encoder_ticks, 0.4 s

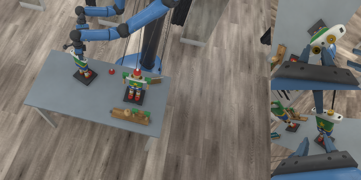R joints 25 -3 113 55 -92 113, 491 -204 303, 49 67 -56, 81 -59 0, 50. L joints -31 49 54 0 -103 168, 610 -102 323, 0 0 -100, -68 -73 0, 39. Torso joints 772. Base. Camera 1070 760 1637, -36 -27 -89, -68 74 5
2327,2018,3333,2669,1002,3338,50,1697,2610,2663,2050,872,3961,39,772,0,0,2048

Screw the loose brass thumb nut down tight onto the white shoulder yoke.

2326,2019,3333,2668,1002,3338,50,1697,2609,2665,2050,871,3959,0,772,0,0,2048
